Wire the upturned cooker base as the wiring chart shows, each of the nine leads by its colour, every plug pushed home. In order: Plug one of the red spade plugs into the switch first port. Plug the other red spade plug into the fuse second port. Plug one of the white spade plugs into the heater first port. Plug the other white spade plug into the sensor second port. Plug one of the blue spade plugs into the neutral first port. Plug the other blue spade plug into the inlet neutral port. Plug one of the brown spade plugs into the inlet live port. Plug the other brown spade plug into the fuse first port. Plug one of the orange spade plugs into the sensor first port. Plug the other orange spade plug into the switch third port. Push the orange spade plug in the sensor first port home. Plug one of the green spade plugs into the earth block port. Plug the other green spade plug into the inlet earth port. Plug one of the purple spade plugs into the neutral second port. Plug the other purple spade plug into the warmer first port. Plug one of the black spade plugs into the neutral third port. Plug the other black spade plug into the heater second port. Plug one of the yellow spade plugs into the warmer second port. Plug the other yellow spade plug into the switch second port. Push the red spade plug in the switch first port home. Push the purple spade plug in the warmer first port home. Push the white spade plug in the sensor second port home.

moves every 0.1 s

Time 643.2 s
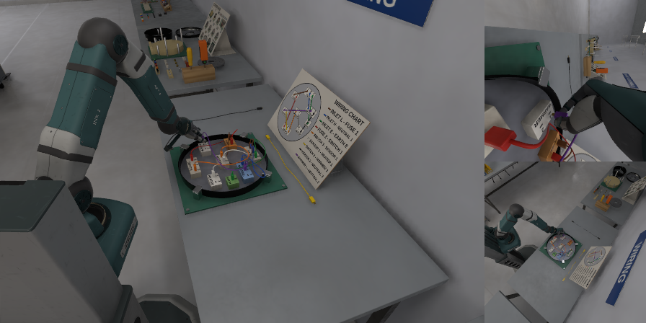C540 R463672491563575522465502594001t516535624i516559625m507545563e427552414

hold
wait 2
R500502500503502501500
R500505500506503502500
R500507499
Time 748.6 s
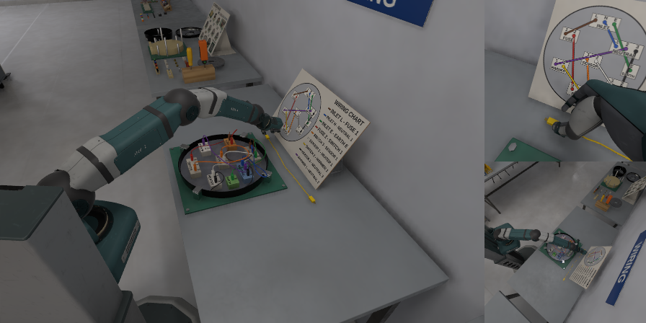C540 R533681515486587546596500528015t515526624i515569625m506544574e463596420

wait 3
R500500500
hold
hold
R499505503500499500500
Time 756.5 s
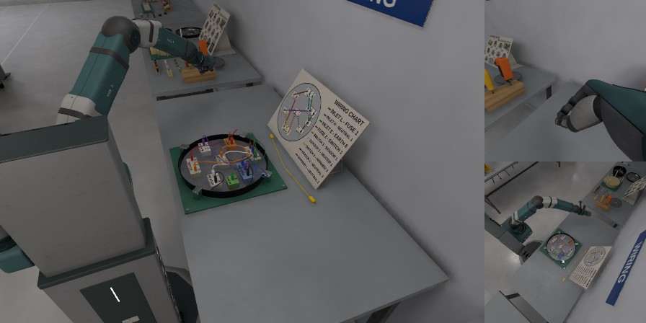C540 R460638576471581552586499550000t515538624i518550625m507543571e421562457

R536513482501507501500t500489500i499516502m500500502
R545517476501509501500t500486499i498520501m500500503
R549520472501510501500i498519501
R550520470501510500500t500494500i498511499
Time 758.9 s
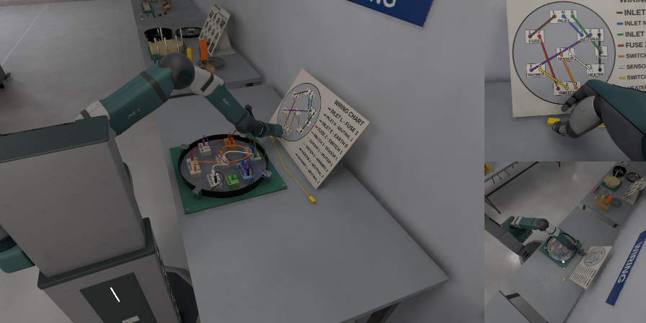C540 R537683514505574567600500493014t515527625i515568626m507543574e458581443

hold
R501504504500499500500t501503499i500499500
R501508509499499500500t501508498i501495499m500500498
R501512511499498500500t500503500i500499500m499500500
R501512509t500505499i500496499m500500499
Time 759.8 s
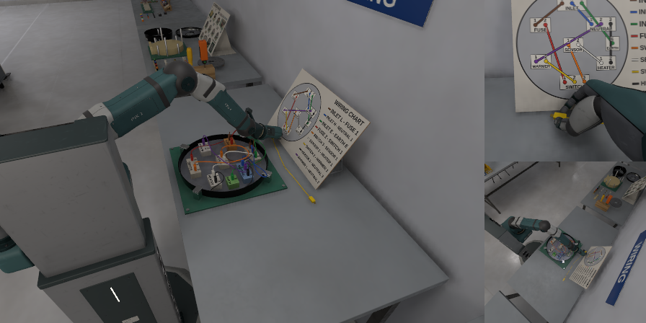C540 R537689519504575566600499495002t517535623i516562624m506543573e459587445

R500505500499500501500t499505499i501495499m500500497
Rm500500497
Rt498503500i500497500m500500497
Rt498503499
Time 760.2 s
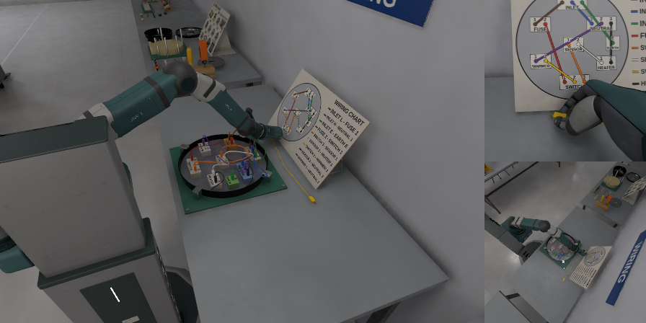C540 R537689519503575566600500495001t517536623i517560624m506543569e459587445

Rt498506498i500494498m500500497
Rm500500497
Rt498508498i500492498m500500497
Rm500500497
hold
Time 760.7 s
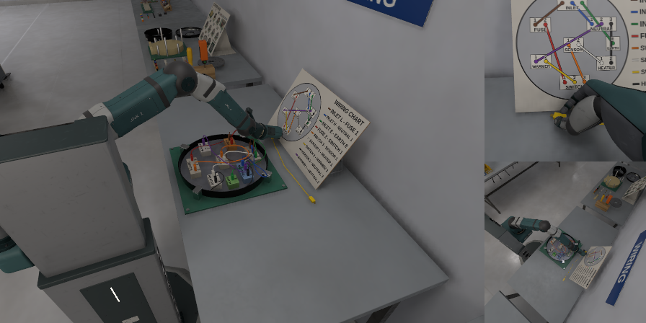C540 R537688519503575566600500495001t517536623i516560624m506544564e459587445

Rt499509498i501492498m500501498
R499505500
R499503500
R500501500
R500496501
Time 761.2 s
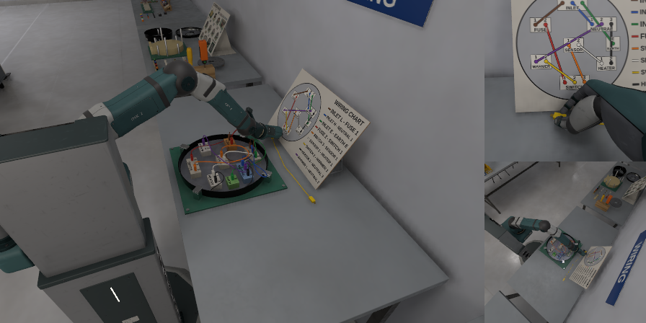C540 R537688519503575566600500495001t516537624i516560625m506545562e459587445

R499490505499499500500
R495488516499497500500
R490491527499496500500t500505499i501495499
R486496535500495500500t500501500i500499500m500500501
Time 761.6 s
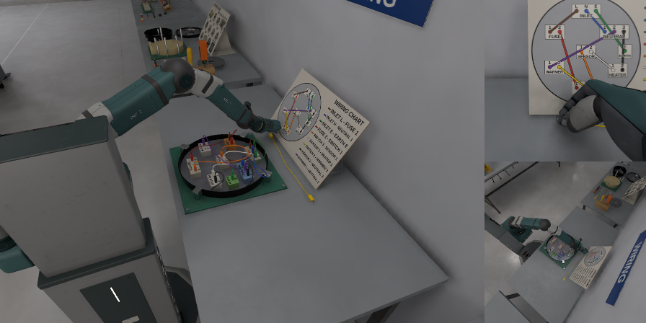C540 R534685526500576565600500500000t515542623i516555624m506545562e457586447

R484498539500494500500t501500500i500499500m500500502
R485499534500495500500t500499502i500501502m500499512
R491500519t500500502
Rt499501501i500499501
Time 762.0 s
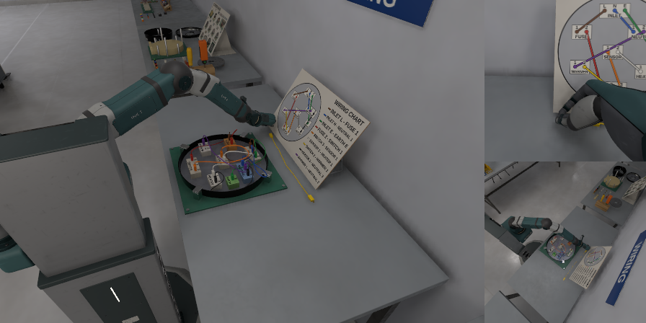C540 R530684537496576565600501505000t516541625i516556626m506543573e455590452

Rt499503500i500495500
R500500500t500499500i500497500
R502499495t500485500i499512500
R504498489500502500500
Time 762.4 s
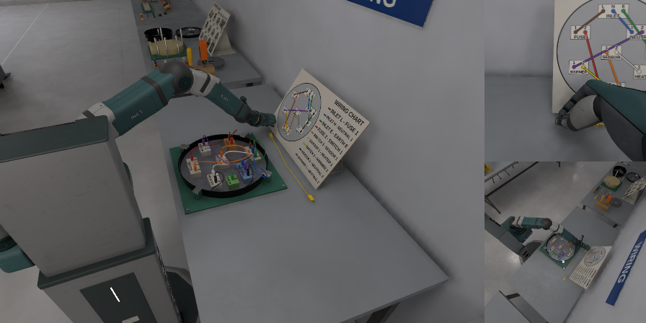C540 R530684536497576565600500505001t515535625i516559626m506543574e455590452

R506496480501503500500
R509495472501505500500
R510496467501505500500
R510498466501505500500
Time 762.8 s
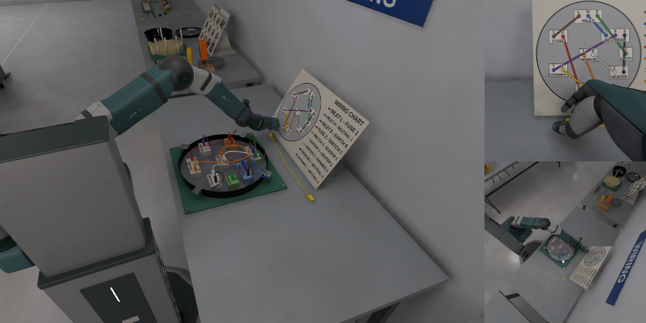C540 R534683524501575566600500498013t515527624i515567626m506544574e456584447

R508501471501505500500
R506501478501504500500
R503501487
R501501494
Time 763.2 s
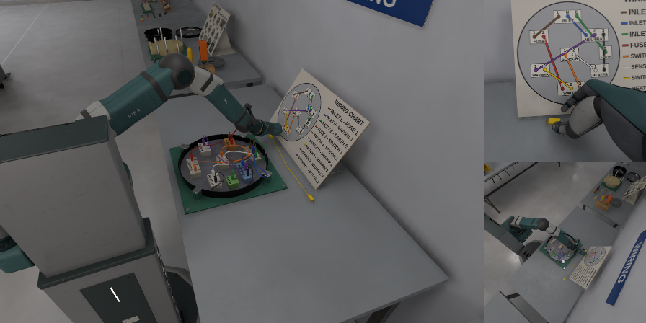C540 R536683517504574567600500494014t515527624i515567626m506544574e458581444

hold
hold
hold
R501503505497498500500t500503499i500497499
R502507509494496500500t500507499i500493499m500500499
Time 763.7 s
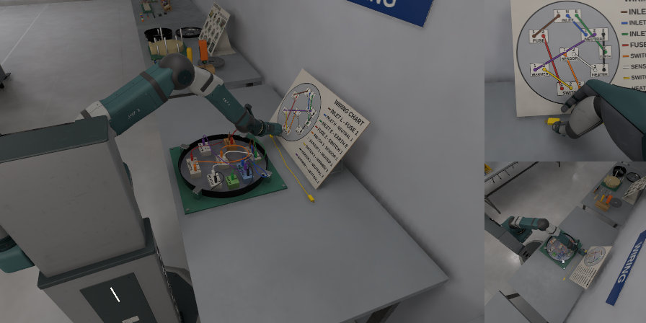C540 R536683517503575566600500495013t515527624i515566626m506544574e458582444

R502510511494495500500t500503499i500496499m499500500
R501512509495496500500t501505499i501494499m500500498
R500511506497497500500t500498501i500502501m500500501
R500510502
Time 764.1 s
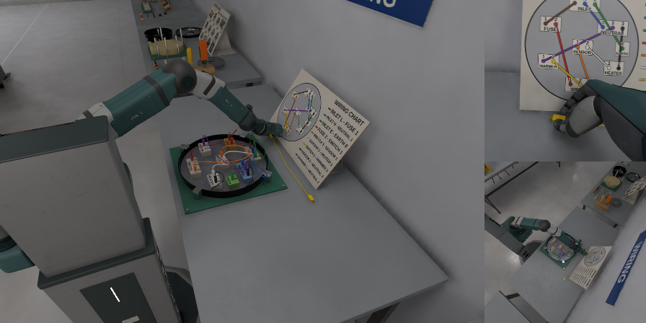C540 R537688521500580560600500501005t515532623i516561625m506544573e459587446

R500505500i499504501m500500501
hold
R500505500t498496501i499504500
Ri499505500
Rt498502501i500498501
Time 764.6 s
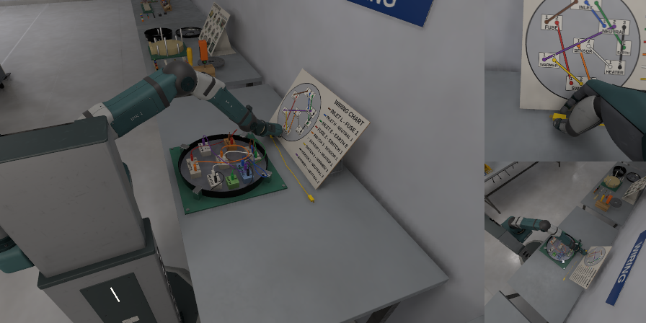C540 R537688521500580560600500501005t517532624i516561625m506544574e459587446

R500505500
Rt498503500
Rt498506500i500494500
Ri500493499
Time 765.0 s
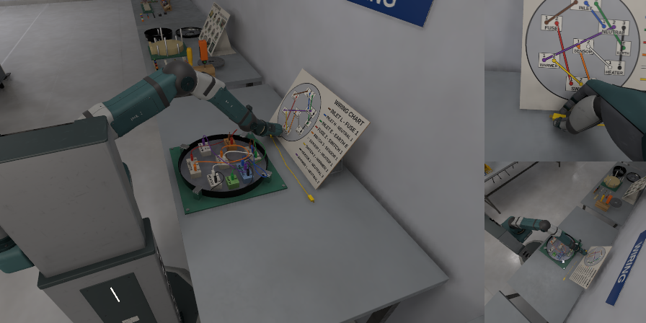C540 R537688521500580561600499501003t517534625i516559627m506544574e459587446

Rt498503499i500496499
Rt499507497i501492497m500500499
Rt499511495i502488495m500500497
Rt499513495i502487495
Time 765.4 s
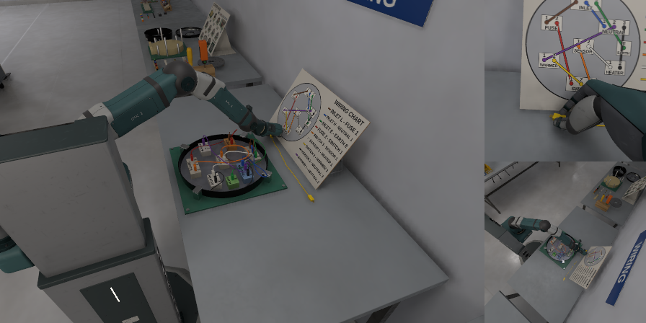C540 R537688521500580561600499501001t517534624i516557625m506544573e459587446

Rm500500497
Rt499513496m500500497
Rm500500497
hold
R499505500t499512497i502490497m500500497
R496503504499499501500t499510497i501491497m500500497
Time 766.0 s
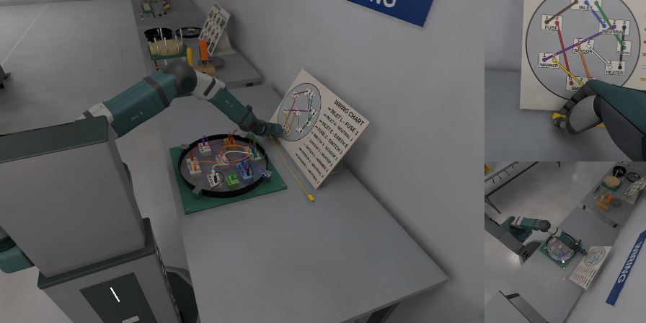C540 R537688521500580561600500501001t517535624i516557626m506544568e459587446

R492501509499498501500t499509498i501492498m500500497
R488501517500497500500t499507498i501492498m500500497
R485502522500496500500i501493498
R484502525500496501500t500506498m500501499
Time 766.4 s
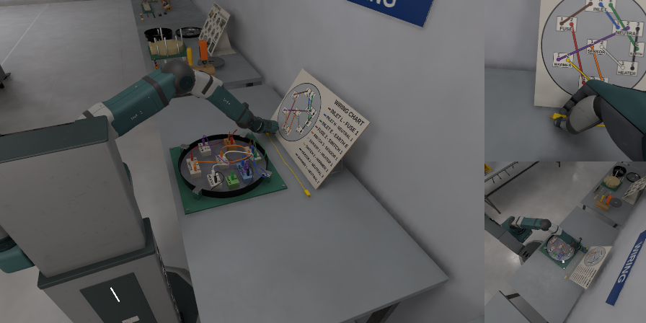C540 R532688528497580560600500506002t516535624i516558626m507544565e457588448

R485502527501496501500
R485502527501496500500i501494498m500500501
R485502528501496500500
R485502527502497500500m500499501
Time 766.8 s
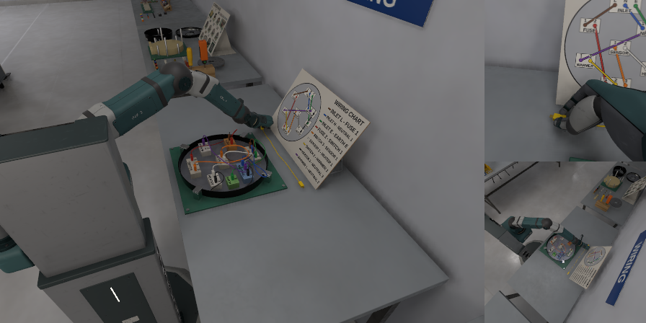C540 R526688539493579561599500511002t516534624i516558626m507544565e454591453

R485502527502497501500m500500501
R485502527502497501500t500506499
R484502528502497500500
R484502527503498500500
